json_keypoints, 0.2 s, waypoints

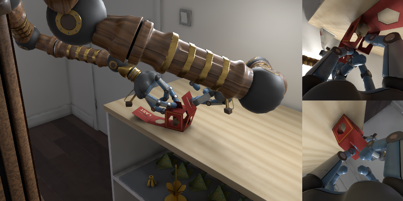R 650 -57 128, -29 76 -58, -20 54 82, 15, tips 0 0 179, 34 0 132, 0 34 132, -34 0 132. L 606 12 98, 40 -76 -52, -4 55 -83, 15, tips 0 60 179, 6 -2 177, 0 25 123, -12 -1 179. Base. Camera -297 -961 725, 57 71 -42, 77 -64 -2
{"right": {"points": [684.8, -148.3, 197.3, 653.5, -65.9, 114.0, 646.4, -47.1, 142.5], "thumb": [0.0, -0.4, 178.7], "index": [33.9, 0.3, 132.3], "middle": [-0.1, 34.1, 131.8], "ring": [-34.3, 0.1, 131.9]}, "left": {"points": [558.4, 103.4, 159.8, 605.5, 22.0, 83.2, 606.8, 2.9, 112.2], "thumb": [0.0, 59.7, 179.1], "index": [6.1, -2.1, 176.5], "middle": [0.0, 25.3, 123.3], "ring": [-11.9, -1.4, 178.9]}, "base": [0.0, 0.0, 0.000]}

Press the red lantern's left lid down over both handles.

{"right": {"points": [678.8, -132.9, 198.2, 647.7, -50.2, 115.1, 640.5, -31.5, 143.8], "thumb": [0.0, -1.0, 179.0], "index": [34.0, 0.3, 132.2], "middle": [-0.1, 33.9, 132.5], "ring": [-34.6, 0.1, 131.7]}, "left": {"points": [558.1, 103.4, 159.1, 605.2, 22.1, 82.4, 606.5, 2.9, 111.5], "thumb": [0.0, 59.8, 179.1], "index": [-2.7, -0.6, 170.9], "middle": [0.0, 25.1, 123.8], "ring": [-4.8, -0.7, 175.1]}}
